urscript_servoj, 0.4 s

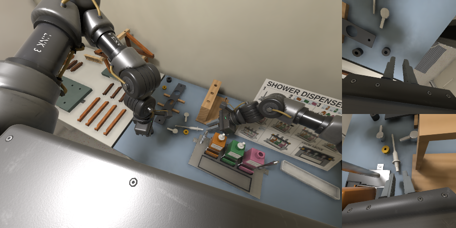R joints 66 32 -94 92 -45 9 50, 472 -73 44, -13 64 -76, 99 11 -9, 20. L joints 100 19 -125 140 -61 -17 -61, 331 183 128, 0 0 -100, -100 -10 0, 21. Torso joints 796. Base. Camera 116 20 677, 50 15 -85, 29 -96 0
servoj([1.1435, 0.5558, -1.6354, 1.5984, -0.7939, 0.1524, 0.8694]) # right
rq_move(210) # right
servoj([1.7412, 0.3354, -2.1838, 2.4356, -1.0693, -0.2989, -1.0689]) # left
rq_move(207) # left
set_torso([0.796])
set_base([0.000, 0.000, 0.0000])

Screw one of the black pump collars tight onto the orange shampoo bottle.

servoj([1.1015, 0.5028, -1.6360, 1.5446, -0.7843, 0.1477, 0.8955]) # right
servoj([1.7414, 0.3347, -2.1837, 2.4360, -1.0694, -0.2990, -1.0679]) # left
set_base([0.000, 0.000, -0.0002])
